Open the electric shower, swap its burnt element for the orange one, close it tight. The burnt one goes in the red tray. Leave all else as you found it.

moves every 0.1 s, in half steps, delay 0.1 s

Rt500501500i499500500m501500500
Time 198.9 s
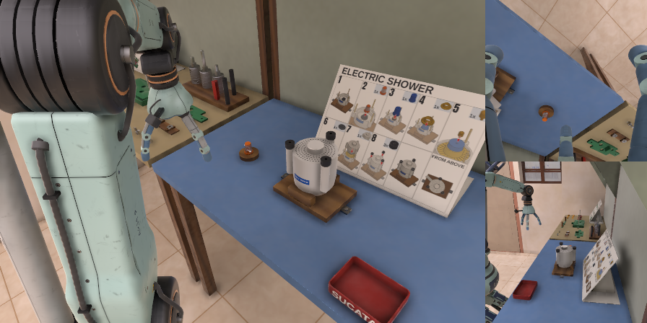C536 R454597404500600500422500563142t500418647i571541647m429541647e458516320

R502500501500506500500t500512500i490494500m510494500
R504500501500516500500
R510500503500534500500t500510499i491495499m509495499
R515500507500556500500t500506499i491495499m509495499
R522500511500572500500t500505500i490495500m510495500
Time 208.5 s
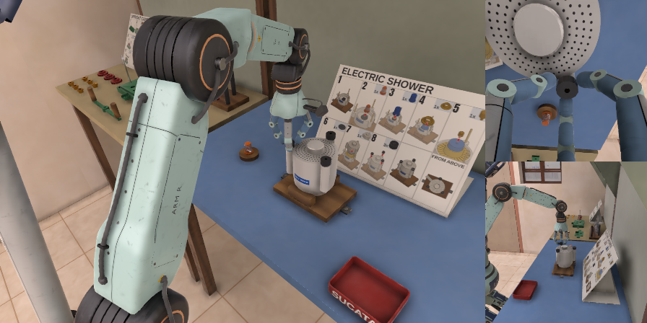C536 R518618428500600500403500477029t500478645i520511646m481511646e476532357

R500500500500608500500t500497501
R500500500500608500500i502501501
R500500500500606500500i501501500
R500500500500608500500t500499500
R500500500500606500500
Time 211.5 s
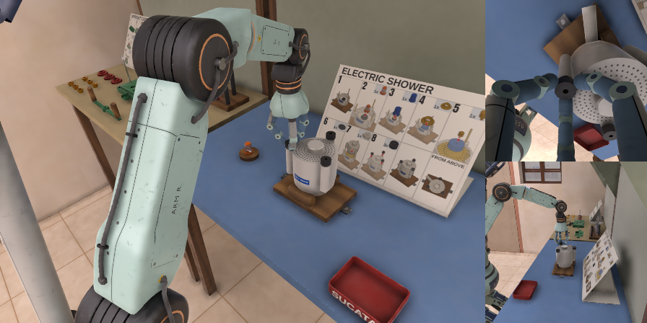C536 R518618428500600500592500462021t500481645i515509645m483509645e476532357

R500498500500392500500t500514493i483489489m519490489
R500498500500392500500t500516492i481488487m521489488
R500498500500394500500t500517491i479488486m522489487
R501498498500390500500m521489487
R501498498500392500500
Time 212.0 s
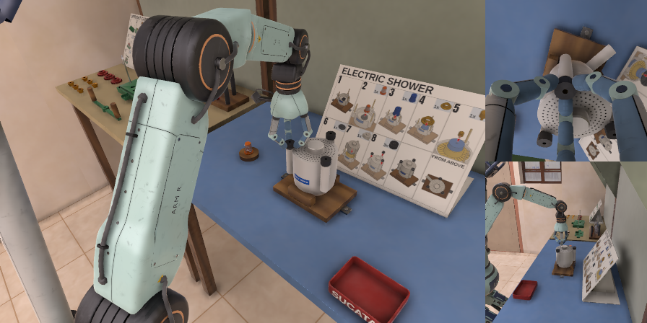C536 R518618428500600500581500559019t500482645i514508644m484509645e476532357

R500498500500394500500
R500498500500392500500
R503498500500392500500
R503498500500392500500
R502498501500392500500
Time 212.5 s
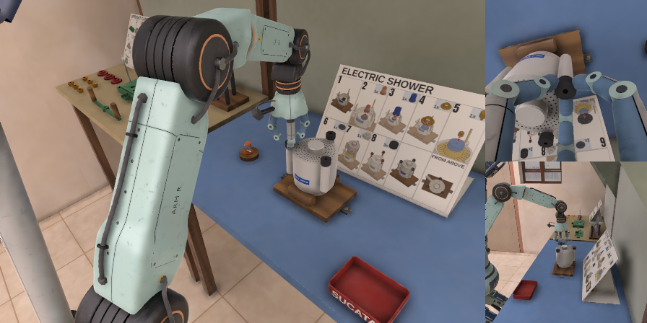C536 R518618428499600500492500600019t500482645i515508644m484509645e476532357

R502498501501392498500
R502498501501390498500
R502498501500392500500i479487485m519489488
R502500501500392500500
R502500501500390500500
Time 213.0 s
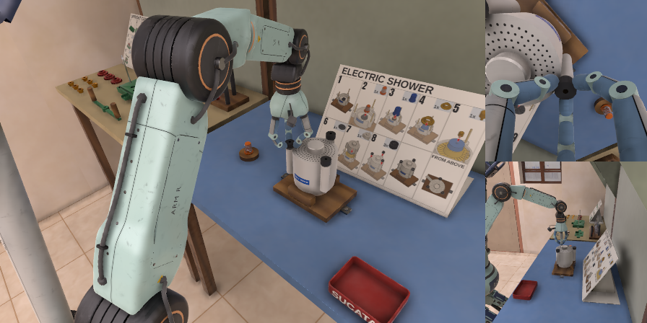C536 R518618428500600500411500545019t500482645i515508644m484509645e476532357

R502498501500394500500
R502498501500392500500
R500498503500392500500
R499498502500398500500
R499500502501440498500
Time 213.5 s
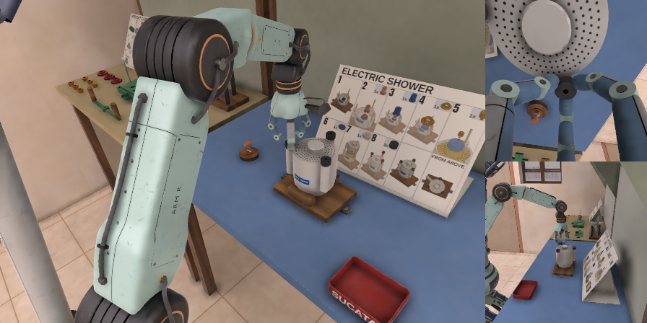C536 R518618428500600499416499445019t500482644i515508644m484509645e476532357

R499500502501478498500
hold
hold
R499498502500506500500t500512494i483490489m514491492
R499498502500510500500t500504498i494496497m505497498
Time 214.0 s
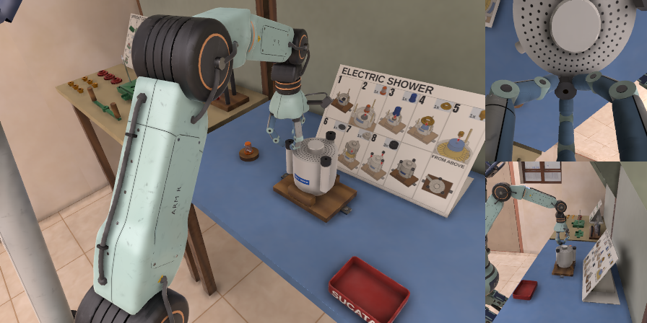C536 R518618428500600500434500424019t500482644i515508644m484509645e476532356

R499500502500510500500t500499500i501501500m499500500
R500500500500516500500t500497500i502502500m497501500
R500500500500552500500
R500500500500590500500
R500500500502604501500
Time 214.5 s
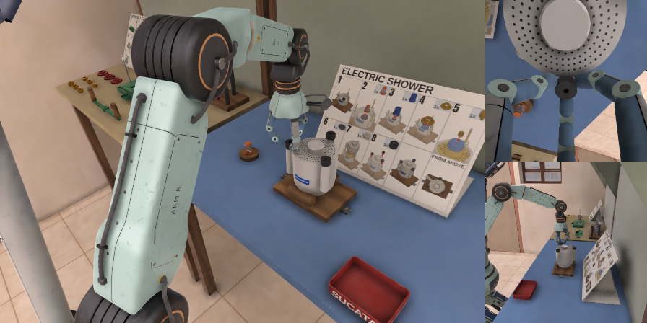C536 R518618428500600500419500441025t500479645i518509645m482511645e476532356

R500500500502606501500
R500500500500608500500
R500500500499608502500
R500500500499608502500
R500500500500606500500t500498501i502501501m498501501
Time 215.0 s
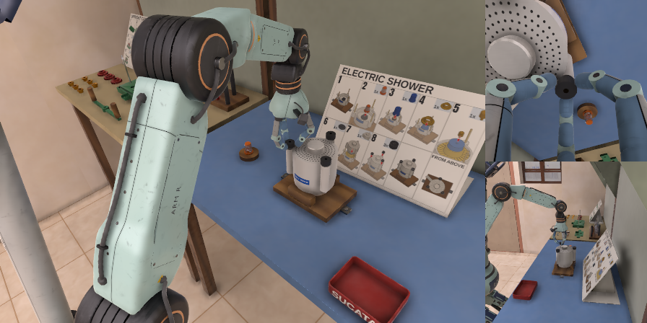C536 R518618428500600500407500538026t500479645i518510645m482511645e476532356

R499500502500608500500
R500500500500608500500t500498501i503502501m498501501
R500502500500606500500t500498501m498501501
R500500500500606500500t500498501i502502501
R500500500500608500500t500498501i502501501
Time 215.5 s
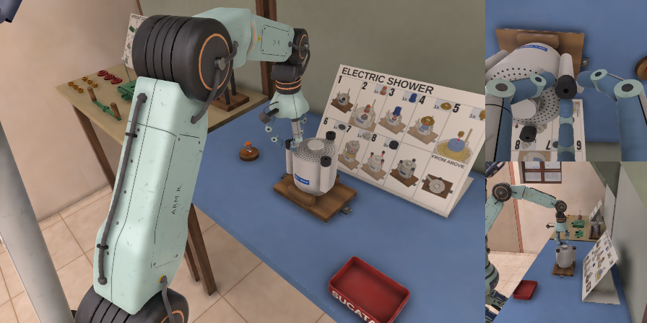C536 R518618428500600500484500599031t500477646i520512646m480512646e476532356

R500500500500610500500m499501500
R500500500500608500500t500499500m499501500
R500500500500608500500
R500500500500606500500
R500500500500608500500
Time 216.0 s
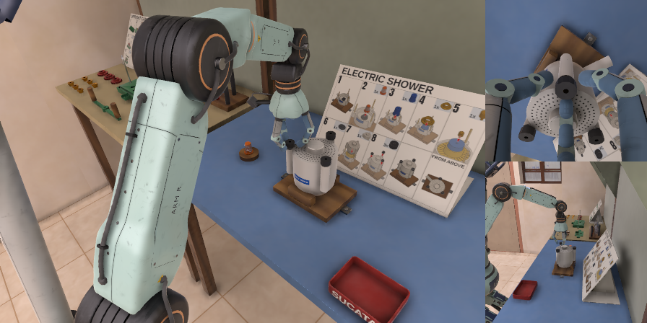C536 R518618428500600500577500564035t500474647i522512647m478513646e476532357

R500500500500608500500
R500500500500608500500
R500500500501608498500
R500500500501606498500
R500500500500608500500
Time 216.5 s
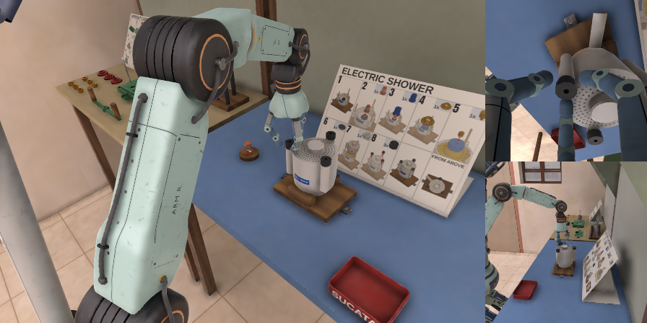C536 R518618428500600500595500468035t500474647i522512647m478513646e476532357

R500500500500600500500
R500500500500562500500
hold
hold
R500500500500500500500
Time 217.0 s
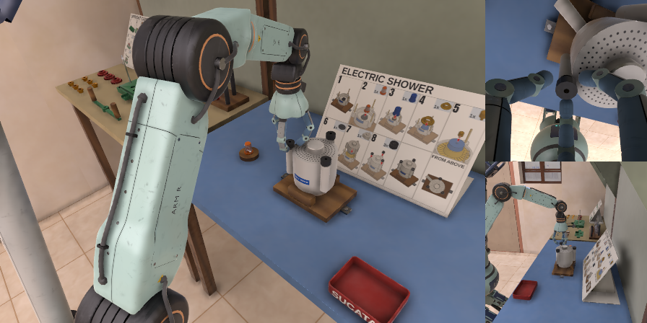C536 R518618428500600500553500415035t500474647i522512647m478513646e476532357

hold
Rt500506500i495497500m505497500
R500500500500496500500t500503499i497499499m502499499
R500500500500494500500t500509497i488494495m511493495
R500500500500494500500t500504500i496498500m504498500
R500500500500494500500i502501501m498501501
R500500500500492500500t500503499i493496497m506497498
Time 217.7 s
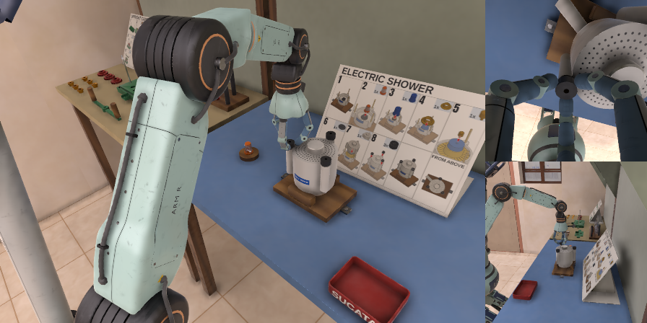C536 R518618428500600500555500417023t500481645i517510646m483510645e476532357

R500502500500486500500t500512494i483490490m516491491
R500500500500450500500t500515492i479488487m520488488
R500500500500412500500m518489489
R500500500500396500500t500514492i481488487m520490488
R500498500500394500500t500516491i479486486m523490486
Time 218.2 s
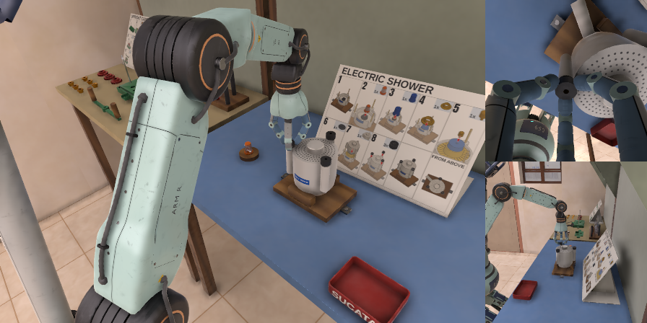C536 R518618428500600500583500444020t500482645i514510645m483508645e476532357

R500498500500394500500
R500498500500392500500
R500498500500392500500
R500498500500392500500
R501498498500392500500
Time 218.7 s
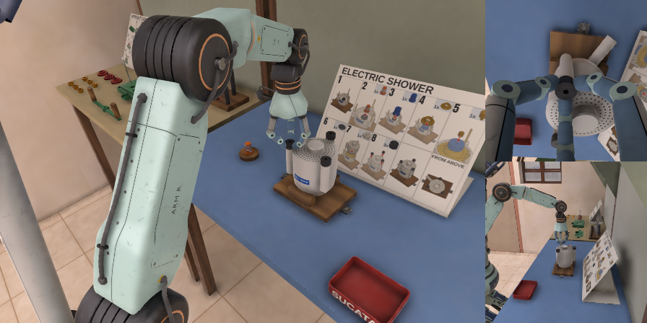C536 R518618428500600500591500541019t500483645i514510645m484508645e476532357

R501498498500392500500i480485486
R500498500500392500500
R500498500500392500500
R500498500500394500500m522491487
R502498501500394500500
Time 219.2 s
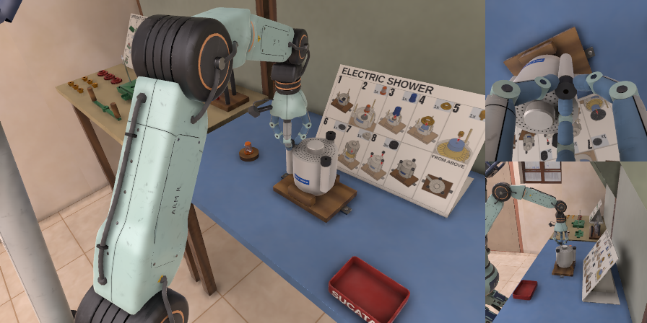C536 R518618428500600500511500599019t500482645i515509645m484508645e476532356

R502498501500392500500
R500498500500392500500
R500498500500392500500
R500498500500392500500
R500498500500392500500
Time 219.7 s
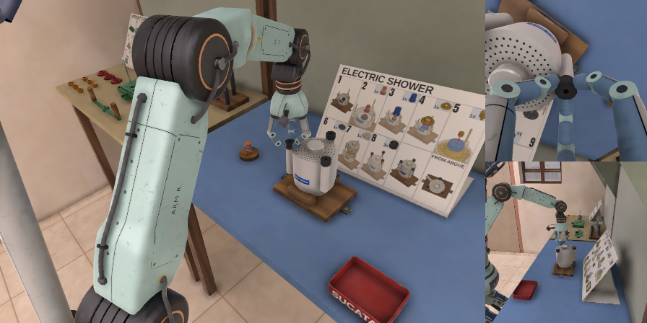C536 R518618428500600500421500562019t500482645i515509645m484509645e476532356

R500498500500394500500
R500498500500394500500
R500498500501392498500
R500498500501394498500
R500498500500400500500
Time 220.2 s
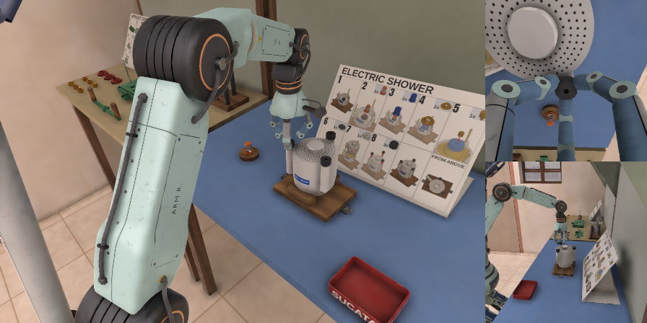C536 R518618428500600500406500465019t500482645i515509645m484509645e476532356

R500498500500438500500
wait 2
R500498500500500500500
hold
Rt500513494i484489490m517493492
R500498500500504500500t500504498i494496497m506498498
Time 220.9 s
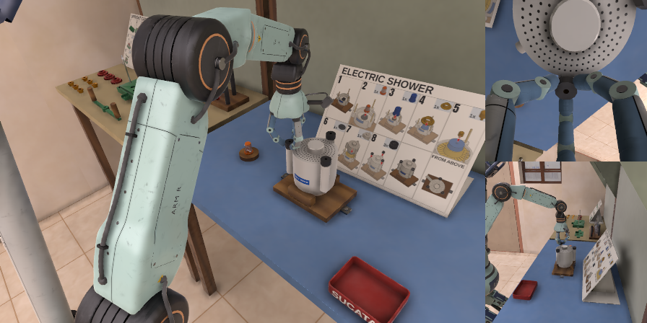C536 R518618428500600500434500425019t500482645i515509645m484509645e476532356

R500498500500508500500t500499500i501500500m499500500
R500500500500510500500t500497500i502501500m498501500
R500500500500516500500t500497500i502501500m498501500
R500500500500550500500
R500500500500588500500
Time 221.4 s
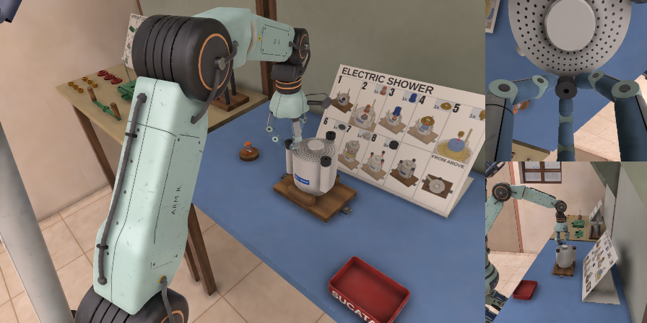C536 R518618428500600500427500431026t500479645i518510645m482510645e476532356

R500500500500604500500
R500500500500606500500t500498500i502502500m498501500
R500500500500606500500t500497501i503502501m497502501
R500500500499608502500i503502501
R500500500499610502500t500498501
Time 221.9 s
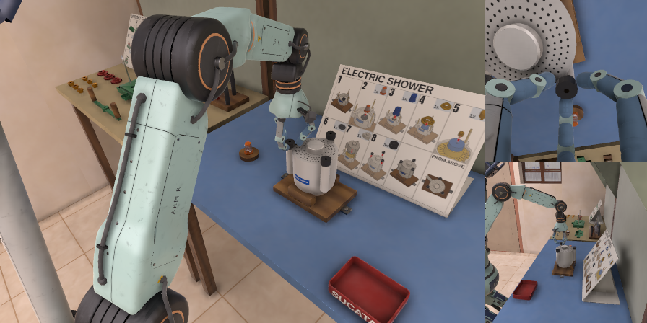C536 R518618428500600500402500517030t500477645i520512646m480511646e476532356

R500500500500608500500m499501500
R499500502500608500500i501501500m499501500
R500500500500606500500t500499500
R500500500500606500500
R500500500500608500500
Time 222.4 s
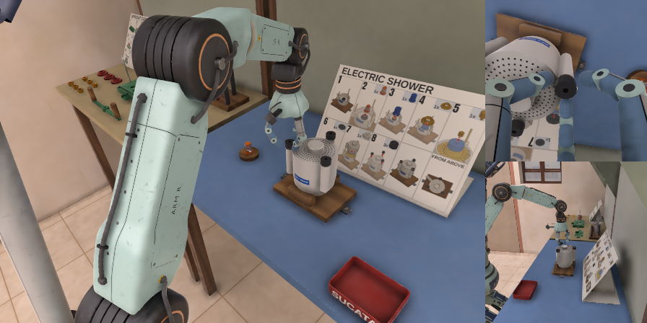C536 R518618428500600500465500594035t500475646i522513646m478513646e476532356

R500500500500608500500
R500500500500608500500
R500500500500606500500
R500500500500606500500
R500500500500608500500
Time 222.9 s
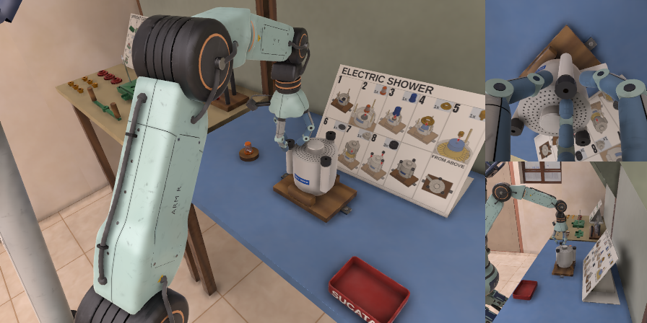C536 R518618428500600500562500578036t500474646i522513646m478513646e476532357

R500500500502608501500
R500500500502606501500
R500500500500606500500
R500500500500608500500
R500500500500608500500
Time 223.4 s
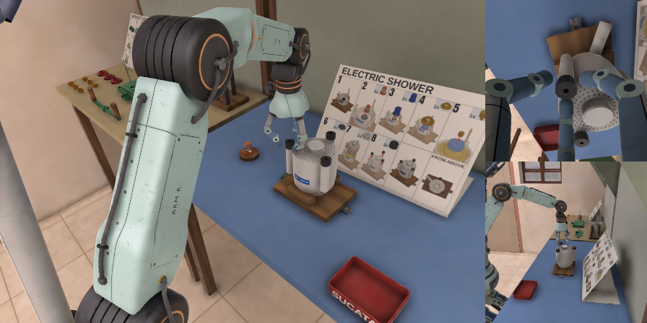C536 R518618428500600500599501488036t500474646i522513646m478513646e476532356

R500500500500606500500
R500500500500598500500
R500500500500560500500
R500500500500522500500
hold
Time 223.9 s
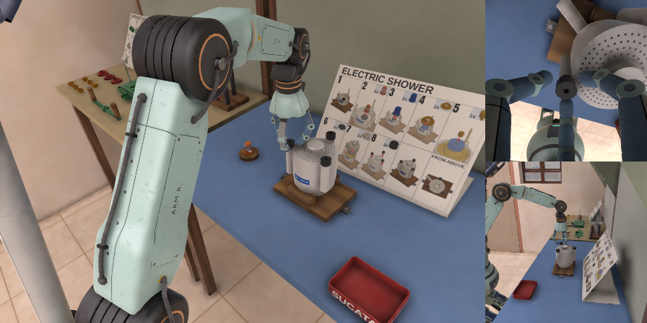C536 R518618428500600500553501415036t500474646i522513646m478513646e476532356

hold
R500500500500496500500t500505500i496497500m505497500
R500500500498494499500t500503500i499499500m502499500
R500500500498494499500t500508497i490494496m510494496
R500500500500494500500t500504500i497498500m504498500
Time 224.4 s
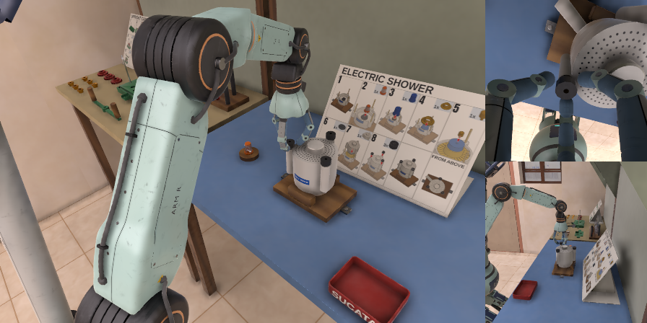C536 R518618428500600500554500416030t500477646i520512646m481512646e476532357

R500500500500494500500i498499501m500500501
R500500500500486500500t500501500i498499500m503498499
R500502500500450500500t500509495i487492493m514492492
R500502500500412500500t500516491i479487486m523487486
R500500500500396500500t500517490i478486484m524487484
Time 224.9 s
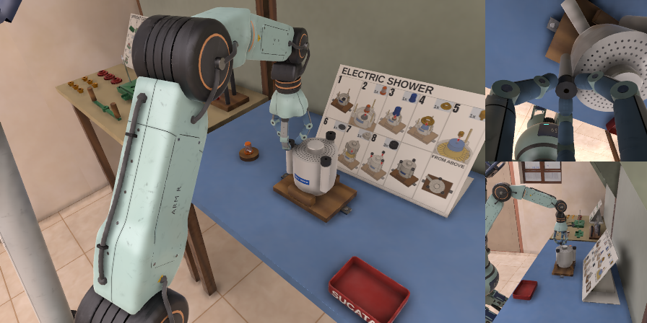C536 R518618428500600500570500428022t500481645i516510646m483509646e476532356

R500498500500394500500t500516491i478487485m524488485
R500498500500392500500i479487486m523488485
R500498500500394500500
R500498500500392500500
R500498500500392500500
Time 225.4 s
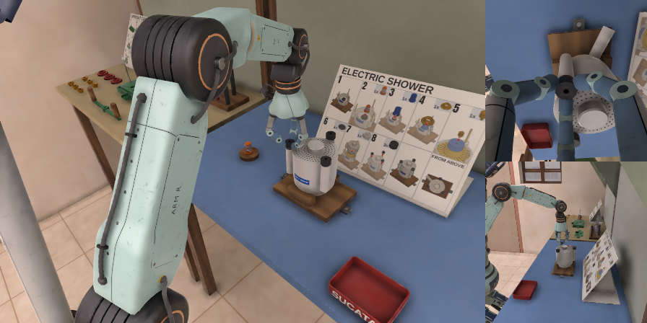C536 R518618428500600500598500521020t500482644i515509645m484509645e476532356

R500498500500392500500
R500498500499394502500
R500498500499394502500
R500498500500392500500
R500498500500390500500
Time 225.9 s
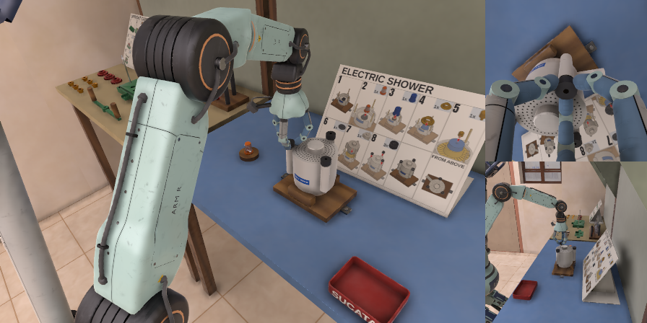C536 R518618428500600500533500594020t500482645i516509645m485509645e476532357

R500498500500394500500
R500498500500394500500
R500498500500392500500
R500498500500392500500
R500498500500394500500
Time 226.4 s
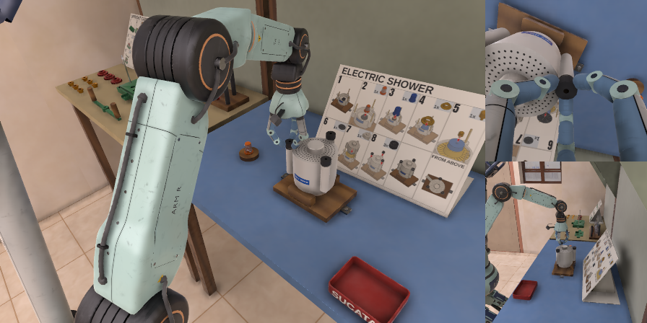C536 R518618428500600500436500576020t500482645i516508645m485509645e476532357

R500498500500394500500i478489486m522488486
R500498500500394500500
R500498500500392500500
R500498500500394500500
R500498500500390500500
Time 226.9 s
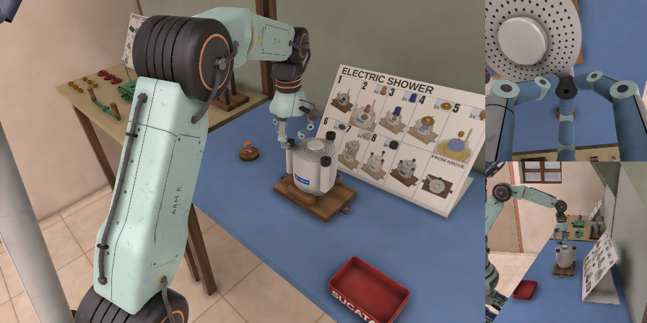C536 R518618428500600500401500486019t500482644i516509644m485509645e476532357

R500498500500400500500
R500500500500440500500
R500500500
R500500500500496500500t500513493i480491488m519489488
Rt500510496i484493492m515492492
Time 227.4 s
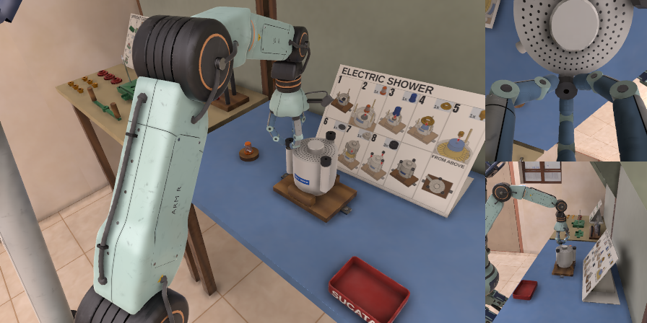C536 R518617428500600499433499426019t500482644i516509644m485509645e476532357

hold
R500498500
R500488500m515492492
R500476500503502500500
R503464497502504501500
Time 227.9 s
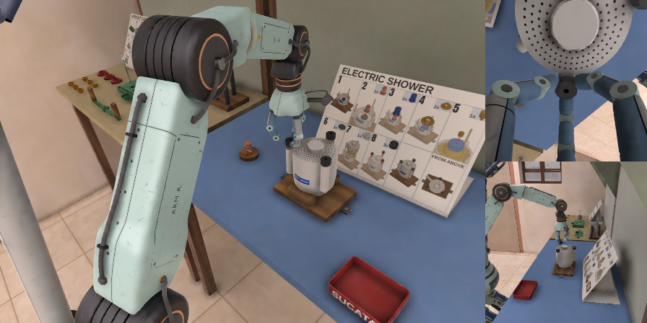C536 R518616428500600500434500425020t500482645i516509645m485509645e476532356

R506456489500510500500
R515464481500530500500
R524478471500552500500
R534492458500572500500t500512494i483493490m516491491
R542498449499586502500t500514493i480491489m518489489
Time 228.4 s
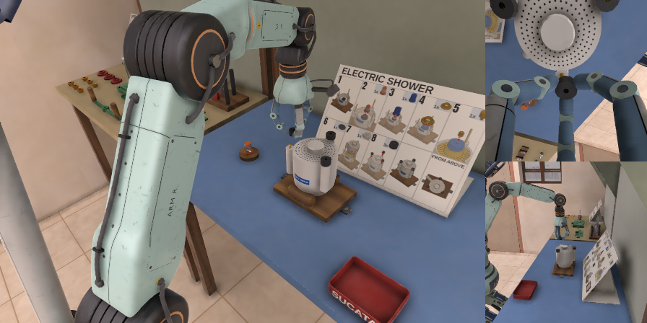C536 R521607424500600501418500443020t500482645i516509645m485509645e475529352

R548500441497590500500t500516492i478490487m521488487
R551500438498592499500t500516491i477489486m522488486
R552500437500594500500
R553502435500592500500
R552510437498590499500
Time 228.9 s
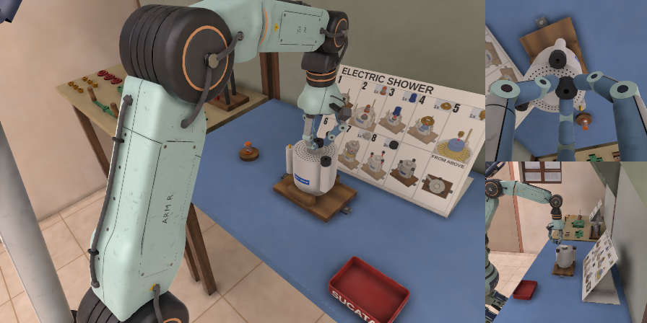C536 R534607408500600501403499525019t500483644i515509645m485509645e477527345

R551520438497592500500
R549532440499592502500
R548544441500592500500
R547554443498592499500
R543560447498590499500
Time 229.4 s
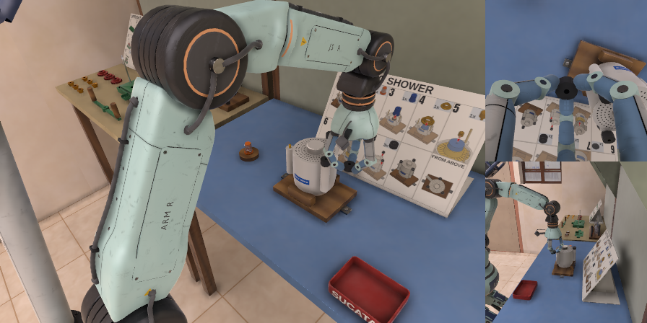C536 R547614391499600501458499591019t500483644i515509645m485509645e481527341

R538568454498592499500
R530568463498592499500
R522570474500592500500
R515572481500592500500
R508572491498586499500
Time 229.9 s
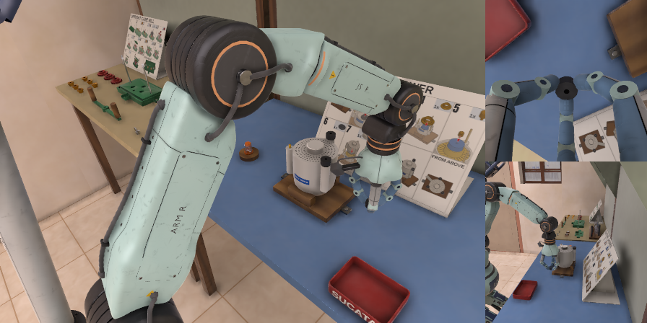C536 R557632379499600500544500590019t500483644i515509645m485509645e489531342

R501572498498580499500
R499568502501560498500
R500562500501536498500
R500548500500516500500
R499534502t500513494i479490488m519489489
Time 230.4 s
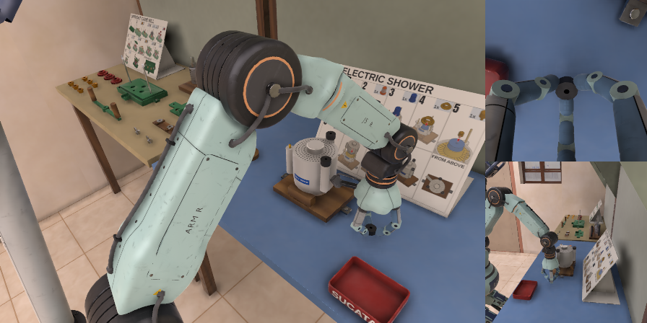C536 R558651378500600500588500547019t500483644i515509645m485509645e497537346

R498522499t500509496i484493491m515491492
R498514499
R500508500
Rt500511495i483492491m516491491
Rt500513494i481491489m519490489
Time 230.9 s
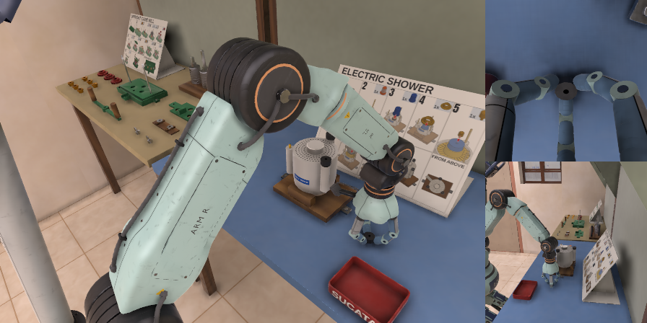C536 R558657378500600500589500545020t500482645i515509644m484509645e499539347

Rt500515493i478490487m521489487
Rt500512494i482492490m517491490
R500502500t500504498i494497497m506497497
R500500500500498500500t500499500i501500500m499501500
Rt500497500i503502500m497502500
Rt500495500i504503500m496502500
Rt500493501i506504501m494504501
hold
R500498500m496502501
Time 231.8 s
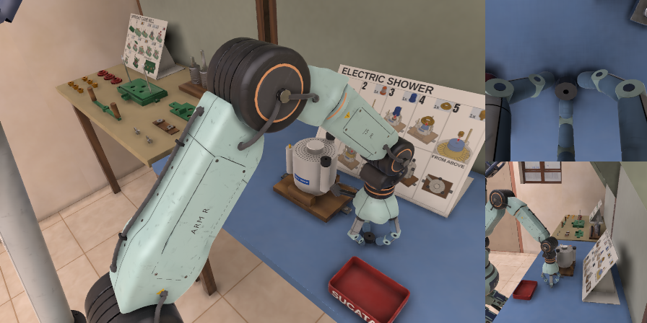C536 R558657378500600500589500546034t500475646i521513645m479512646e499539347

R500486500t500498501i502501501
R500472500
R500456500500504500500
R500440500500510500500
R500430500500530500500
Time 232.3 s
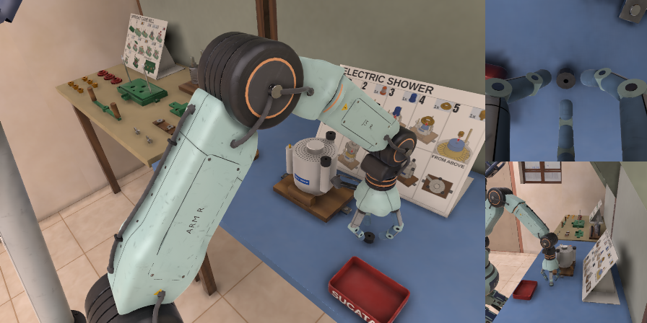C536 R558649378500600500590500544039t500472647i524514646m476513646e496537346

R500428500500552500500
R499428502500574500500
R496432505500588500500
R490432515499592502500
R483432524499594502500
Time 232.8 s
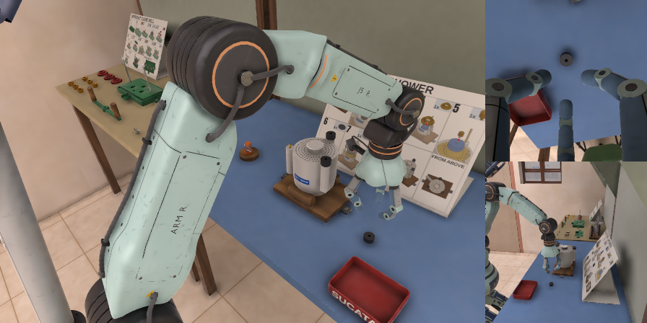C536 R557630379500600500598500483039t500472647i524514646m476513646e489530342

R474434535500596500500
R469436544500594500500
R463444552500594500500
R459452557500594500500
R457464558502594501500
